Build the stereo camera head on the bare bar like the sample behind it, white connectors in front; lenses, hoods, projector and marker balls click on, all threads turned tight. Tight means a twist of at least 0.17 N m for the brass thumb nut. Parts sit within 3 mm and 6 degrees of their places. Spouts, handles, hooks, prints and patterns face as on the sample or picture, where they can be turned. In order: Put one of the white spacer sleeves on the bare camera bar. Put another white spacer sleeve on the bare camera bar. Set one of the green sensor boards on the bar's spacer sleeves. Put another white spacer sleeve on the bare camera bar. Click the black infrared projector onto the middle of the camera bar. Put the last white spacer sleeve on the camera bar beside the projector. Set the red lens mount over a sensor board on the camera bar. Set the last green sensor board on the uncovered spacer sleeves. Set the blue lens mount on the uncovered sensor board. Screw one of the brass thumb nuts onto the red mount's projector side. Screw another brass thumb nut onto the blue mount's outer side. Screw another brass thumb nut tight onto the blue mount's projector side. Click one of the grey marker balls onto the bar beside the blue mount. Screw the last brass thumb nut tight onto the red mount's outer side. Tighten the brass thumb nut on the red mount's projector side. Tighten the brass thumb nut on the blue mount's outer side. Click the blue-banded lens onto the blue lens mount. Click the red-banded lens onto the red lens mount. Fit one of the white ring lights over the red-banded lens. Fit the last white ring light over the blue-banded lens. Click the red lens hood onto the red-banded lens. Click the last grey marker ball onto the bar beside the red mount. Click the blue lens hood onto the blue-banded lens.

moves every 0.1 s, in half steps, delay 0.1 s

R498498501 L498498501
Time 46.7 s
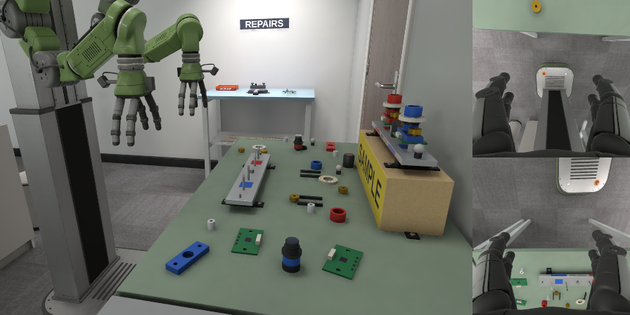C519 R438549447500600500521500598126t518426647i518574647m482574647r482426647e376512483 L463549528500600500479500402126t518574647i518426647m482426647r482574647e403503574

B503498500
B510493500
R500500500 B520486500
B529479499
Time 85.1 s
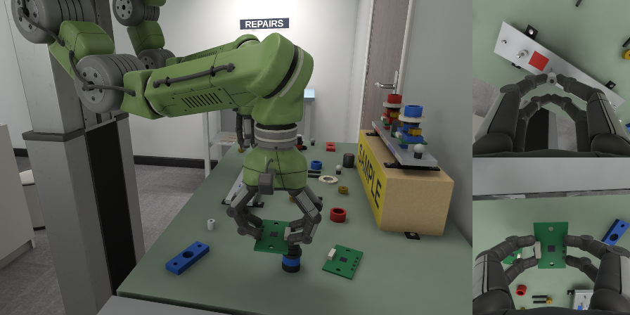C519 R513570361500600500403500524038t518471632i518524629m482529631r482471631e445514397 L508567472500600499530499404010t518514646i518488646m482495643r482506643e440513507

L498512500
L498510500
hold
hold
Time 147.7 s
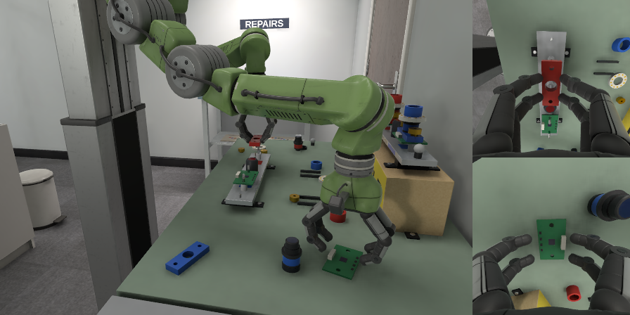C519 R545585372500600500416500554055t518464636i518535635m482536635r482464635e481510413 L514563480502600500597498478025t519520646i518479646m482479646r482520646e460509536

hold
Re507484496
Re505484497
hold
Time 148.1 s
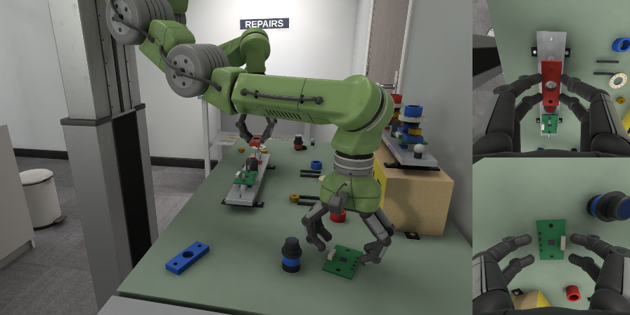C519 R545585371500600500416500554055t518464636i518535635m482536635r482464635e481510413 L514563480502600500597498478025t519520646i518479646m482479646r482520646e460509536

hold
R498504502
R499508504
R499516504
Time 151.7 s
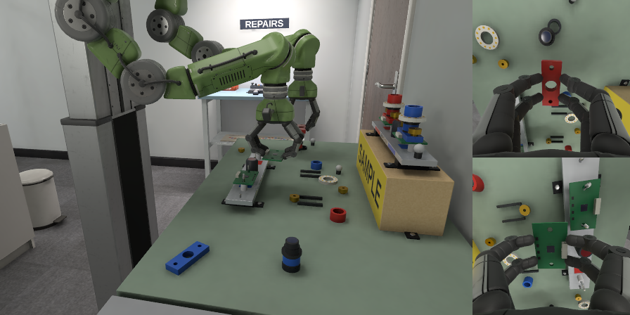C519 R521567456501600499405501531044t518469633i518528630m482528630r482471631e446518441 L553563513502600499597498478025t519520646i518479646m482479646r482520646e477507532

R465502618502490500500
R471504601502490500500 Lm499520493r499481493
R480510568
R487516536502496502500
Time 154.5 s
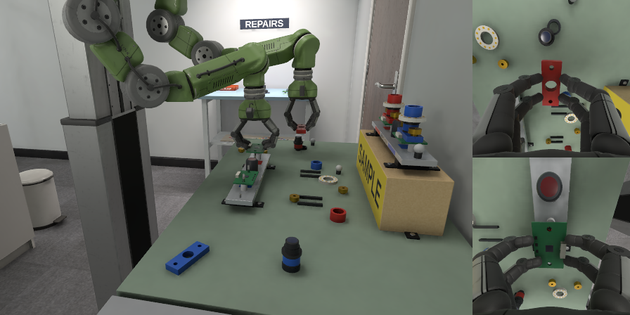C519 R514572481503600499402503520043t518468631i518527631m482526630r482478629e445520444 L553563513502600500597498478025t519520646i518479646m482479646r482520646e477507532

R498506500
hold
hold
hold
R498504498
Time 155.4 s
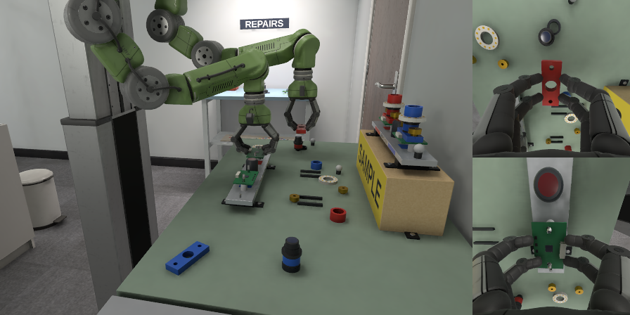C519 R513576481503600499402503520043t518468631i518526630m482526630r482478629e445521443 L553563513502600500597498478025t519520646i518479646m482479646r482520646e477507532

R498510500t500503499i500497498m500498499
R498506498t500501500i500499500m500499500
R498502498500502500500t500499501i500501500m500501500r500499500
Rt500499502i500502500m500502500r500498500
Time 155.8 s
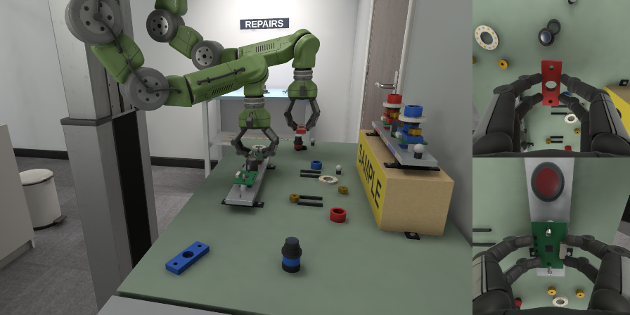C519 R513578481503600499402503521043t519468632i518526630m482526630r482478629e445522443 L553563513502600500597498478025t519520646i518479646m482479646r482520646e477507532

R498498500500498500500t500497503i500503500m500503500r500497500
Rt500497505i500506502m500506501r500494500
R498496498t500499502i500506504m500507504r500490504 L498498498
R499480496i500505503 L493498495
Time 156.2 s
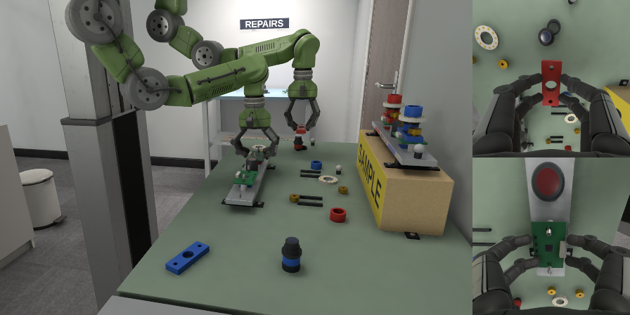C519 R513578481503600499402503520050t519464636i518531631m482530631r482473629e445522443 L553563513502600500597498478025t519520646i518479646m482479646r482520646e477507532

R500462492t500501498r500494504 L483498487
R504458471 L460498468
R510464444 L437498448
R517480412 L415500431
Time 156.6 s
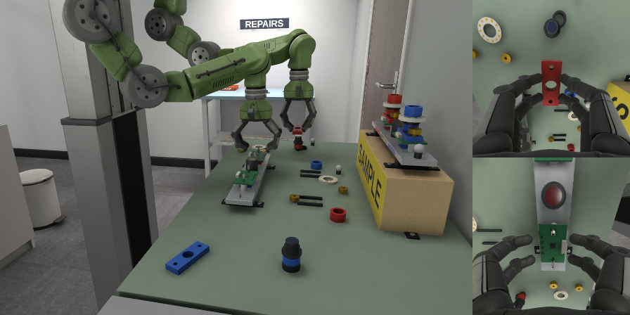C519 R514571477503600499402503520053t519466634i518534634m482534634r482466634e445520443 L548563508502600500597498478025t519520646i518479646m482479646r482520646e474507532

R524492388 L403500421i499520493m499520492r499481492
R528498375e497500495 L400506418i499520493m499520492r499481492e454502514
R528500375 L402510419i499520493m499520492r499481492
R526500386 L412512427i499520494m499520493r499481493
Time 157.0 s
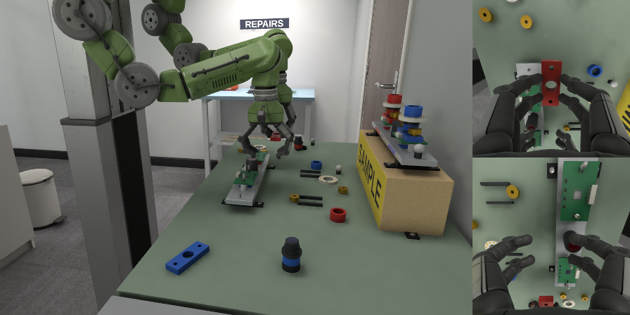C519 R521569450503600500402503520053t519465634i518534634m482534634r482465634e444519440 L525564489503600500597497478025t519520646i518479646m482479646r482520646e462509535

R520500405 L425512441i499520494m499520493r499481493
R513500438 L451510462i499520493m499520492r499481493
R507500468 L473508481
L490504494
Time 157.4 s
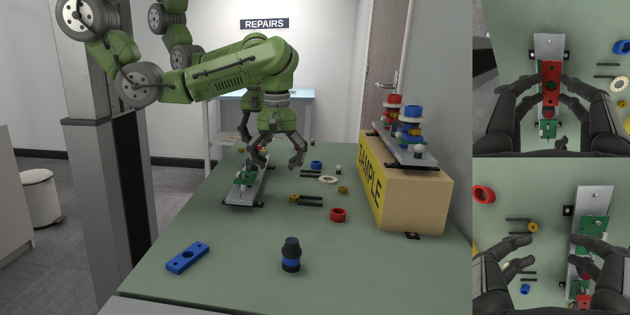C519 R524569435503600500402503520053t519465634i518534634m482534634r482465634e446519439 L514566480503600500597498478025t519520646i518479647m482479646r482520646e460510536

R500498498 L496502499
hold
R498500500 L498498500
hold
hold
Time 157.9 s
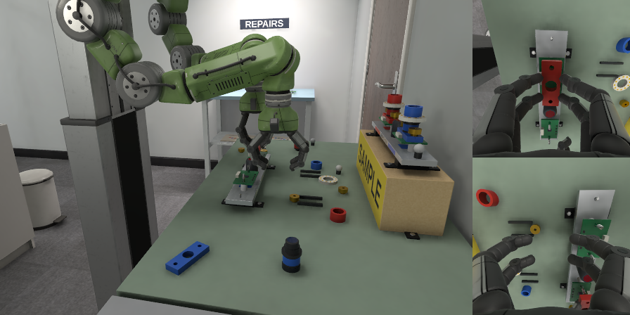C519 R524569435503600499402503520053t519465634i518534634m482534634r482465634e446519439 L514567480502600500597498478025t519520646i518479647m482479646r482520646e460510536

hold
hold
L498500500500500502500
L498502500503500505500
L498506500
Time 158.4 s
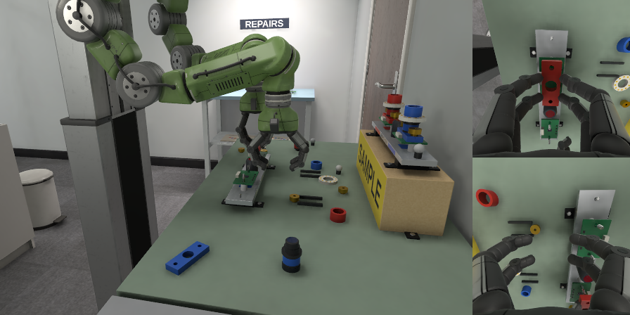C519 R524569435503600499402503520053t519465634i518534634m482534634r482465634e446519439 L514567480500600501597500478025t519520646i518479647m482479646r482520646e460510535

L500510500i499520492m499520492r499481493
L498510500
L498508500
L498504500
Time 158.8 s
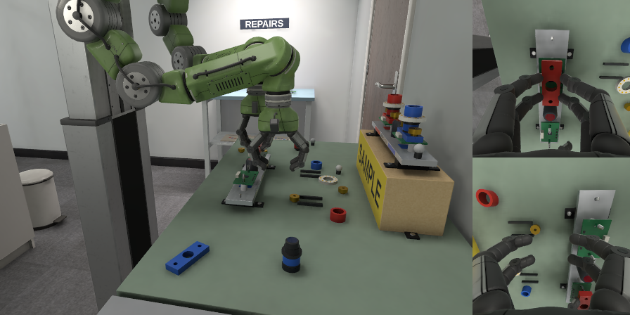C519 R524570435503600499402503520053t519465634i518534634m482534634r482465634e446519439 L514569480500600501597501478025t519520646i518479647m482479646r482520646e461511535

Li499520493m499520493r499481493
Li499520493m499520493r499481493
Li499520492m499520492r499481493
Re500514500 L498500500i499520492m499520492r499481493e500514500
L498506500i499520492m499520492r499481493e500514500
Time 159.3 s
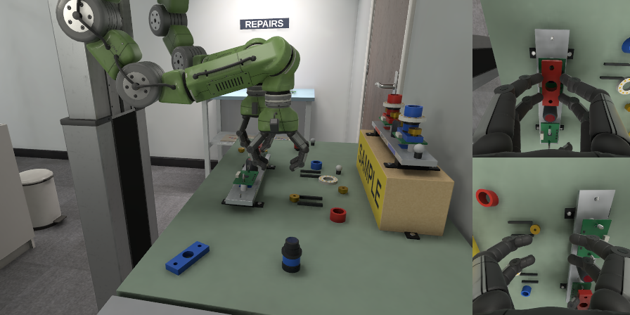C519 R524570435503600499402503520053t519465634i518534634m482534634r482465634e446520439 L514570480500600501597501478025t519520646i518479647m482479646r482520646e461512535

L498514500i499520492m499520492r499481493
L498514500i499520492m499520492r499481493
L496514501t500491497i499515495m499515495r499486495
R498498500 Lt500497499i500505499m500505499r500495499
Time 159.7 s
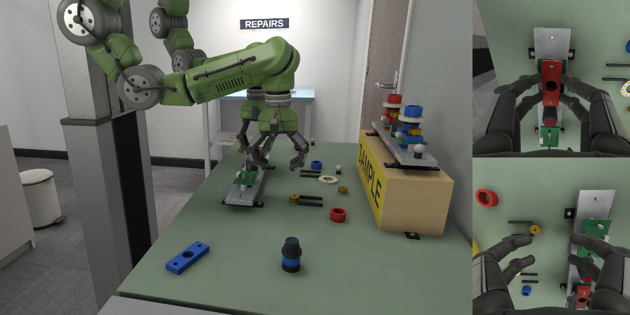C519 R524569435503600499402503520053t519465634i518534634m482534634r482465634e447520439 L514572480499600501597501478025t519520646i518479647m482479646r482520646e461513535

R498496500 L498502502500502500500t500501500i500499500m500499500r500501500
R498492500 Lt500501500m500499500r500501500
R498486500 L498504502500498500500t500501500i500498500m500498500r500501500
R498480500 Lt500502500i500498500m500498500r500502500
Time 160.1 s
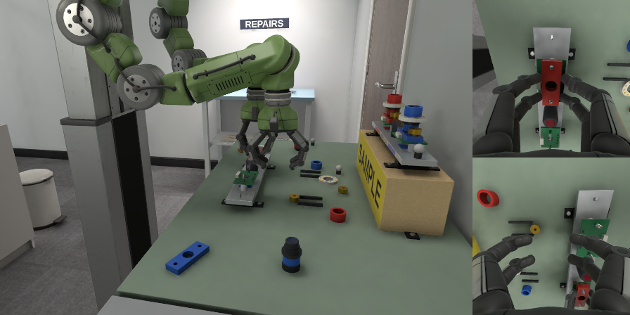C519 R524568435503600499402503520053t519465634i518534634m482534634r482465634e447520439 L514573480499600501597501478029t519522646i518477647m482477646r482522646e461513535

R498476502 L498498500t500504500i500496501m500497500r500504500
R500472500 L498484500t500503500
R498474500 L498468502i500496501m500499500
R498484500 L498460502i500497500
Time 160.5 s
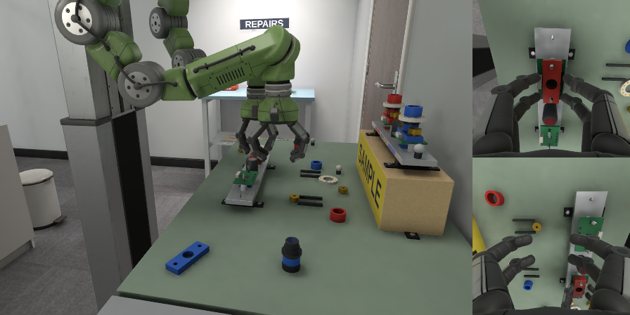C519 R524563435503600499402503520053t519465634i518534634m482534634r482465634e447519439 L514570480500600501598501478036t519526646i518474647m482474646r482525646e461513535

L498460500i500499499
R498498500 L498474500t500501500m500499500r500501500
R498498500
hold
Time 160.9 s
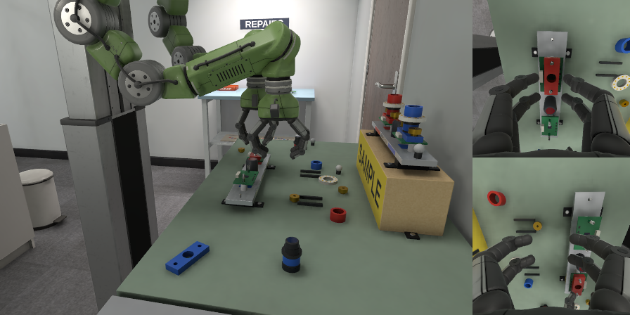C519 R524562435503600499402503520053t519465634i518534634m482534634r482465634e448518439 L514564480500600501598501478037t519526646i518473647m482474646r482526646e461511535

hold
B499500500
B492502500
B479506500
L492498502 B465511500
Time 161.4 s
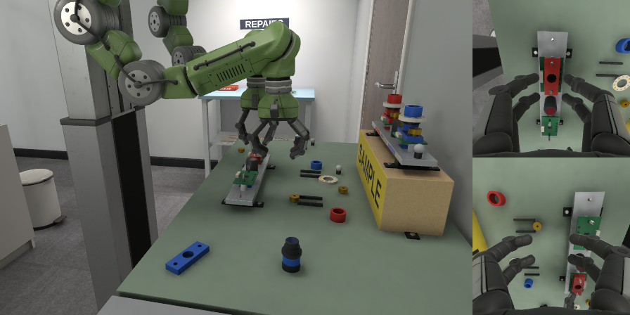C519 R523562436502600499402503520053t519465634i518534634m482534634r482465634e444518441 L513564481499600501598501478038t519527646i518473646m482473646r482527646e458510536

B453514500
B446516499
R491496506500500498500 B444517499
B447516500
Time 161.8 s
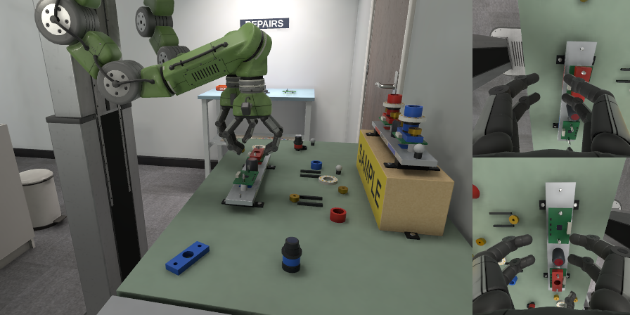C519 R506562445503600499402503520053t519465634i518534634m482534634r482465634e429518449 L496564490500600501598501478038t519527646i518473646m482473646r482527646e443510545

B454513500
R511504495 B466510500
B480506499
hold
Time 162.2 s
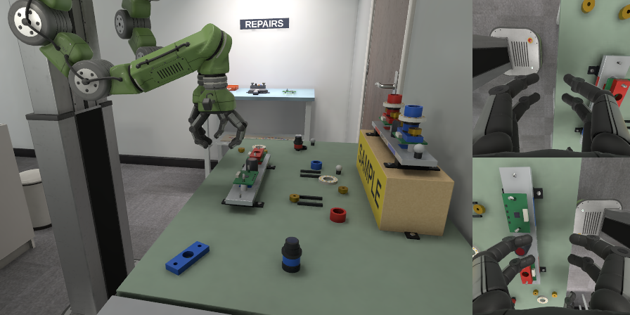C519 R486561456504600499402504520053t519465634i518534634m482534634r482465634e410518460 L476564501500600501598500478038t519527646i518473646m482473646r482527646e424511555

hold
hold
hold
hold
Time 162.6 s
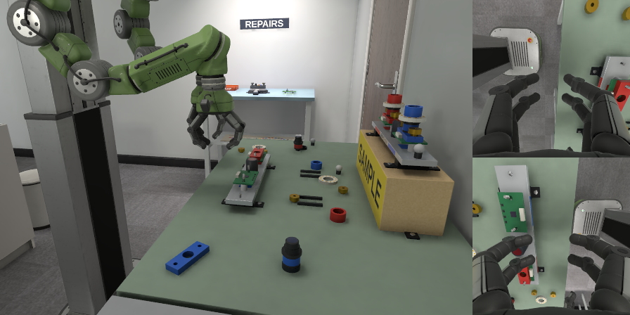C519 R488562455503600499402503520053t519465634i518534634m482534634r482465634e410518460 L477564500499600501597501478038t519527646i518473646m482473646r482527646e424511555

hold
hold
hold
hold
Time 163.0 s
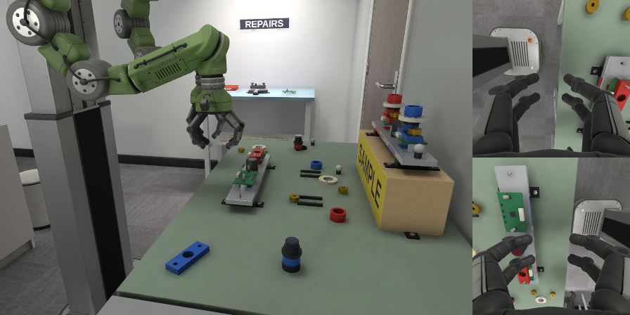C519 R486562456504600499402504520053t519465634i518534634m482534634r482465634e410518460 L476564501500600501597501478038t519527646i518473646m482473646r482527646e424511555

L502500500
Rt500499501i500501501m500501501r500499501
Rt500492506i500508507m500508506r500492506
Rt500480511i500522512m500522512r500478512
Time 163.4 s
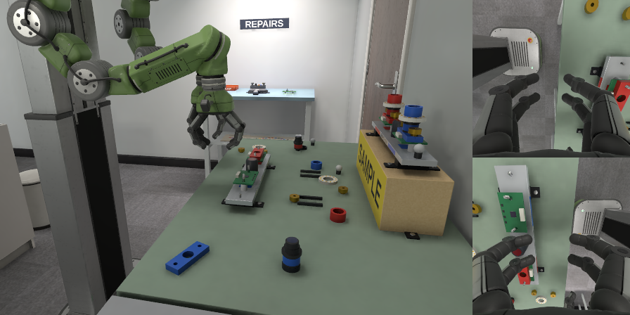C519 R487562455503600499402503520055t519465635i518535634m482535635r482464635e410518460 L477564500499600501597501478038t519527646i518473646m482473646r482527646e424511555

Rt500469511i500528512m500528512r500472512
Rt500472506i500530506m500530506r500471506
Rt500482501r500482501
Rt500492499
